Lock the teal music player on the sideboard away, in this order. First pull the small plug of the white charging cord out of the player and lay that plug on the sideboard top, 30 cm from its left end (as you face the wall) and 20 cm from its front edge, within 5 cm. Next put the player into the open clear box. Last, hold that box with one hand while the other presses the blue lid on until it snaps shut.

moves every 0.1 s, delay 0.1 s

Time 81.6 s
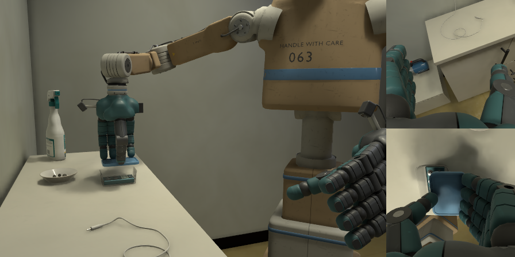C509 R444557500500600500465500594045t500460681i543531684m514531684r486531684l457531684e470482578 L555551384410541486494520598156t500597680i543407684m514407684r486406684l457406684e654540464

R503502483500499500500
R503502488
R503503493
R501504498
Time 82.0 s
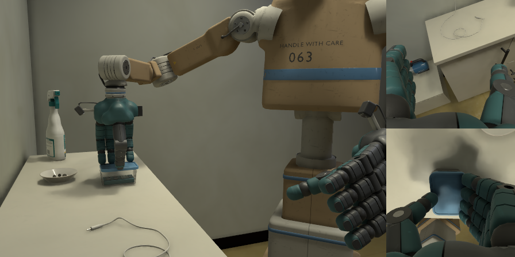C509 R445559492501600500464500593045t500460681i543531684m514531684r486531684l457531684e472493571 L555551384410541486494520598156t500597680i543407684m514407684r486406684l457407684e654540464

R501504500
R501504501
R501505501
Rt500510498i500498499m500498499r500498499l500498499
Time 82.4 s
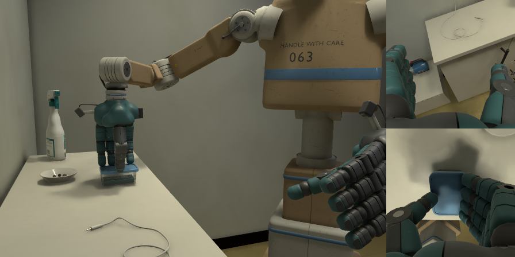C509 R445560492500600500464500593045t500460681i543531684m514531684r486531684l457531684e473495569 L555551384410541486494520598156t500597680i543407684m514407684r486407684l457407684e654540464

Rt500504499i500502500m500502500r500502500l500502500
Rt500500499i500505500m500505500r500505500l500505500
Rt500499500i500506500m500506500r500506500l500506500
Ri500506500m500506500r500506500l500506500
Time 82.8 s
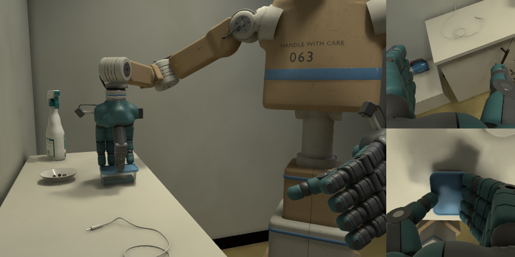C509 R445560491500600500464500593046t500461680i543533683m514533683r486533683l457533683e473496569 L555551384410541486494520598156t500597680i543407684m514407684r486407684l457407684e653540464

R500503502i500506501m500506501r500506501l500506501
R501500503
R502496502t500496501i500507501m500505501r500505501l500505501
R502493501t500490500i500509500m500509500r500509500l500508500
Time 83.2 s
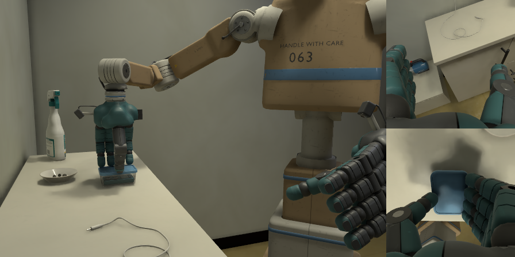C509 R444561492500600500464500593052t500461680i543538684m514538684r486538684l457538684e473496569 L554551384410541486494520598156t500597680i543407684m514407684r486407684l457407684e653540464

Rt500486500i500512500m500512500r500512500l500512500
Rt500483500i500515500m500514500r500514500l500514500
Ri500511500
Ri500506500
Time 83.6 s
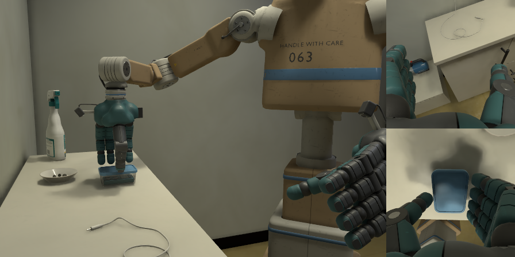C509 R445560492500600500464500593078t500448681i543551684m514551684r486551684l457551684e472494570 L555551384410541486494520598156t500597680i543407684m514407684r486407684l457407684e654540464

hold
hold
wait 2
R501499500
R500501499
